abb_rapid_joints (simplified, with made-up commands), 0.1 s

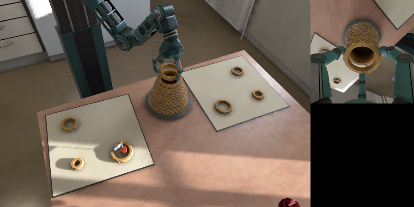R joints -27 36 107 -20 -105 -162, 523 180 215, 0 -1 -100, -100 6 0, 95, tips 0 -57 152, 48 28 153, -47 27 153. Torso joints 782. Base. Camera 1141 -309 948, -52 35 -78, 55 83 0
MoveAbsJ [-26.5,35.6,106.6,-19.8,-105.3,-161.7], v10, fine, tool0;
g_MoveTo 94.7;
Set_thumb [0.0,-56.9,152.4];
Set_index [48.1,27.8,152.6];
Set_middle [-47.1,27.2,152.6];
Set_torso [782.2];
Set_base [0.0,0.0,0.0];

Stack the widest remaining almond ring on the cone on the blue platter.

MoveAbsJ [-26.4,35.1,106.6,-19.6,-104.7,-161.5], v20, fine, tool0;
g_MoveTo 79.9;
Set_thumb [0.0,-48.5,152.8];
Set_index [35.7,20.7,151.7];
Set_middle [-34.4,19.9,151.5];
